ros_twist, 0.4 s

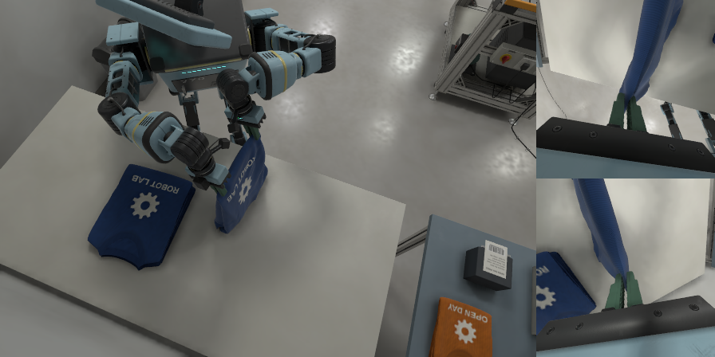R 660 -32 297, 22 23 -95, 62 72 31, 6. L 493 110 295, 20 25 -95, -61 -72 -32, 7. Base. Camera 1034 -18 1159, -40 14 -91, 25 97 4

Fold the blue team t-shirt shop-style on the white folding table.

right_twist: {linear: {x: 0.019, y: 0.026, z: -0.074}, angular: {x: -0.10, y: 0.08, z: 0.03}}
right_gripper: {position: 0.006}
left_twist: {linear: {x: 0.015, y: 0.022, z: -0.075}, angular: {x: -0.10, y: 0.08, z: 0.03}}
left_gripper: {position: 0.006}
cmd_vel: {linear: {x: 0.000, y: 0.000}, angular: {z: 0.000}}
